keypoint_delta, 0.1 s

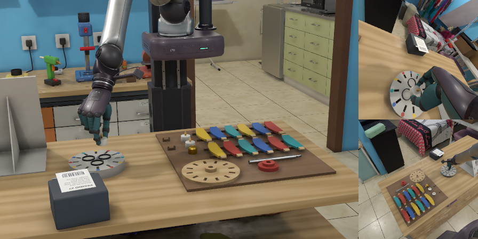R -231 476 1340, 0 100 0, -32 0 -95, 14, tips 16 26 124, 15 65 125, 6 45 62, -10 42 56, -22 41 51. Base. Camera 561, -1 30 95, 100 3 0

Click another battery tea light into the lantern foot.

R502500501495500487504500513t502519495i503482494m500499501r500500500l501499501 B500500500
